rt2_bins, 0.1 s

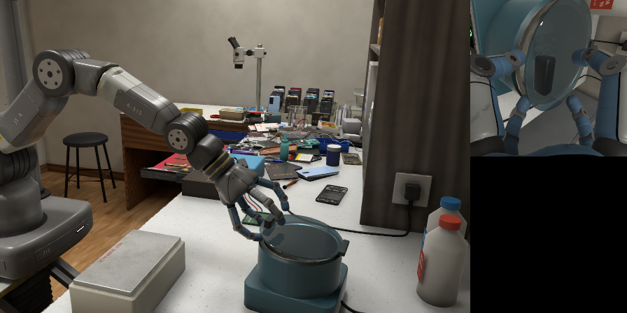R 629 15 154, 71 6 -70, 53 -69 48, 65, tips 0 -39 123, 40 0 123, 0 39 123, -37 0 123. Camera 758 -656 487, -27 92 -29, 96 29 2

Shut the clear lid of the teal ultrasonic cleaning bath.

0 125 128 128 128 128 128 122 128 128 128 128 128 128 128 128 128 128 128 128
